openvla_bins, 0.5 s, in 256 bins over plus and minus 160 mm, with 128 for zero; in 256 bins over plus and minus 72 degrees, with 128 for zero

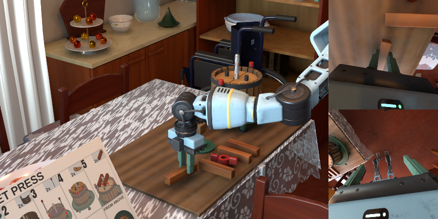R 645 -450 2083, 3 91 42, 80 -27 54, 110. L 69 180 1634, 3 91 42, 68 29 -67, 23. Base. Camera 906, -3 -91 -42

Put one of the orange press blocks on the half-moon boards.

128 128 128 128 128 128 255 149 53 157 127 99 115 30 128 128 128
